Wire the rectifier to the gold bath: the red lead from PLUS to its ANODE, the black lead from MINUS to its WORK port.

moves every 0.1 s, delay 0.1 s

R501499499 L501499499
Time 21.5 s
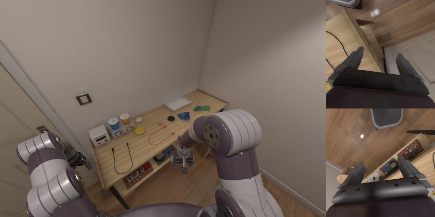C537 R532665326500600499400500492094e543548291 L373691332500600499400500492094e408582301

B503498500
B512493500
B524487500
B535481500
B544476500
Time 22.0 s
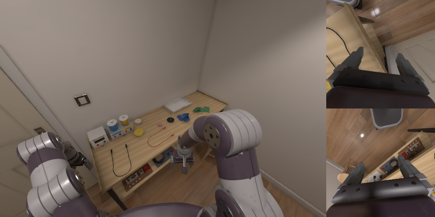C537 R532664327500600500400500492094e543548292 L373690333501600500400501492094e408582302

B550472500
B555469499
B556468499
B555469500
B551472500
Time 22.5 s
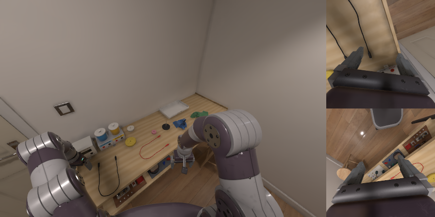C537 R532664326500600499400500492094e542548288 L373691332501600499400501492094e406582298

B543476500
B535480500
B524486500
L500498497 B513493499
hold
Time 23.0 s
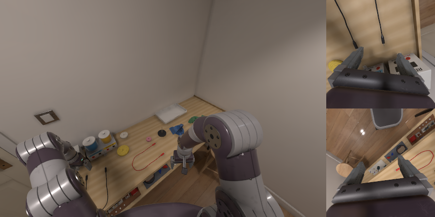C538 R532665325500600499400500492094e542548289 L372691331500600499400500492094e407582299

hold
hold
hold
hold
hold
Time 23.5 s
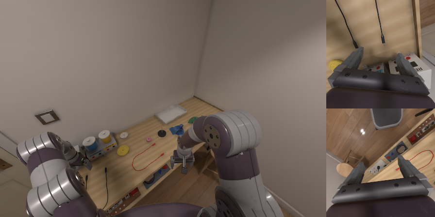C537 R532664326500600499400500492094e543548292 L373691332501600499400501492094e408582301

hold
hold
L512499505501503500460
L527500514502507499460
L543501523503510499460
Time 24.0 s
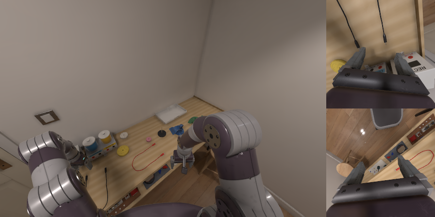C537 R532664326500600499400500492094e543548291 L374691333501600500400501493083e409581302

L552502528503512499478
L558502530503513498500
L559502532504513498500
L559502531504513498500
L559502531504513498500
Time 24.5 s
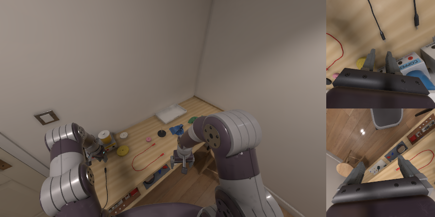C537 R532664326500600499400500492094e543548291 L403693349503600505401503516032e421579310

L560501532504513498500
L560502532504513498500
L560502532505513498500
L560502532505514497500
L559502531504513497500
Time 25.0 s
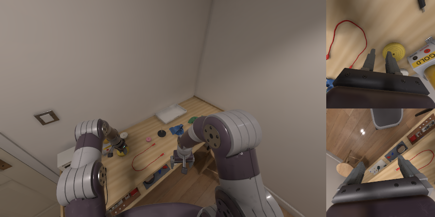C537 R532664326500600499400500492094e543548291 L430694365507599509407503537032e439581319

L559503531504513498500
L559503532504513498500
L559504531504513498500
L560505532504513497500
L558507530505513497500
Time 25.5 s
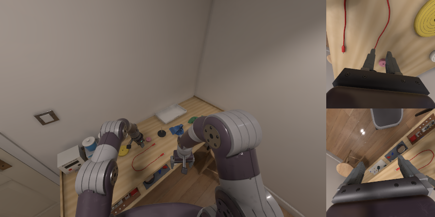C537 R532664326500600499400500492094e543548291 L460696382512598513418503558032e455589326

L552509528505513498500
L544510523504513498500
L530511516504512498500
L517510509504509498500
L506506503502505499500
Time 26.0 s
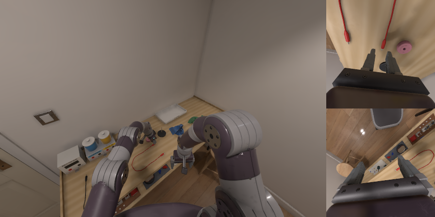C537 R531665326500600499400500492094e542548291 L484702395519597515435501576032e467604331

hold
hold
hold
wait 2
L499498499
hold
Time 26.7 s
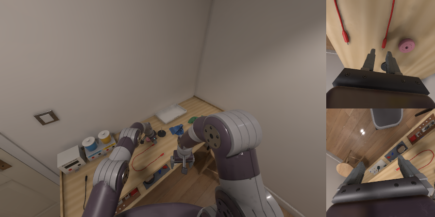C537 R532664326500600499400500492094e542548291 L485703396520597516437500578032e467606331

hold
hold
L496508499501499500495
L492517498
L491523498
L493524499500499499500
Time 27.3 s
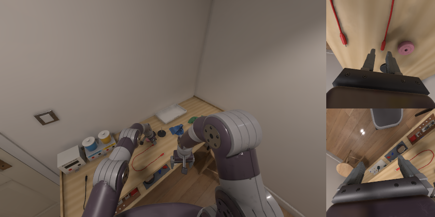C537 R532664326500600499400500492094e542548291 L484707396520597517437500577032e466608332

L497518499
L499511499
L500504499
hold
hold
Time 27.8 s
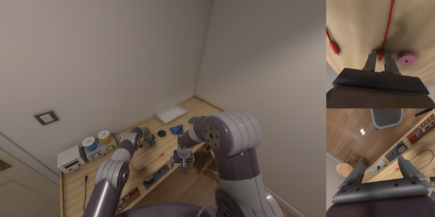C537 R532664326500600499400500492094e542548291 L482715396521596517436500577027e465615332

L500499499500500500473
hold
hold
hold
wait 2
L496487497
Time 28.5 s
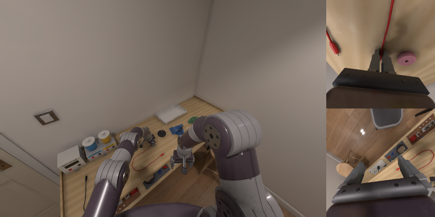C537 R532664326500600499400500492094e542548291 L482715396520596517436500577012e465615332

L490474494500499500500
L475464488500495500500
L461461481500490500500
L451464477500485500500
L446470475499481501500
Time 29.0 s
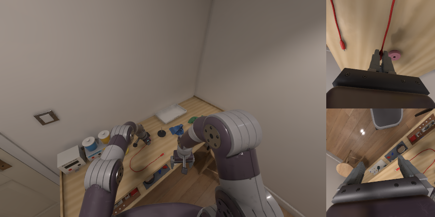C537 R532665326500600499400500492094e542548291 L473703391519596519431500572012e460600329

L443478473499479501500
L442482473499479500500
L441487472499479500500
L440491472499479501500
L439495472499479501500
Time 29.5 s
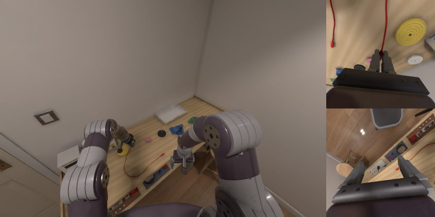C537 R532664326500600499400500492094e543548291 L441691377511596525408500540012e446582320

L438498471499479501500
L438502471500478501500
L439505471500479501500
L440508471500479500500
L441510472499479501500
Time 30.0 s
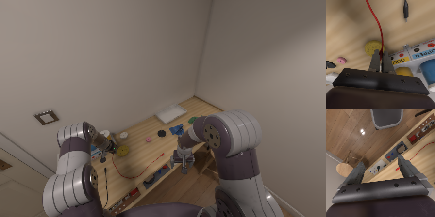C537 R532664326500600499400500492094e543548291 L410692362501596527400500504012e430579312

L440513472499479501500
L440515473500479501500
L440517473500478501500
L442517474500478501500
L447517477500479501500
